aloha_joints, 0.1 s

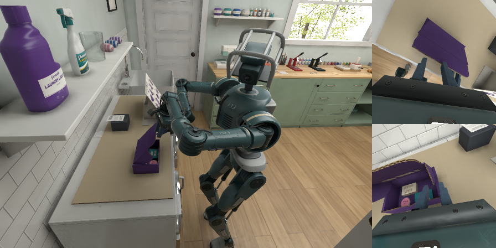R joints 82 38 -106 130 15 -90 108, 472 -120 986, 84 -5 -54, -9 -99 -6, 25. L joints 98 18 -87 99 81 -90 99, 473 6 1079, 31 -2 -95, 28 -95 11, 36. Torso joints 434. Base. Camera 448 818 1671, -12 -82 -55, -99 12 4
[1.716, 0.308, -1.523, 1.734, 1.411, -1.571, 1.725, 0.33, 1.428, 0.656, -1.857, 2.263, 0.254, -1.577, 1.891, 0.23, 0.434, 0.000, 0.000, 0.000]

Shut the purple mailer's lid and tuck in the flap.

[1.711, 0.308, -1.528, 1.734, 1.406, -1.568, 1.726, 0.33, 1.547, 0.847, -1.831, 2.258, 0.538, -1.320, 1.674, 0.59, 0.436, 0.000, 0.000, 0.000]
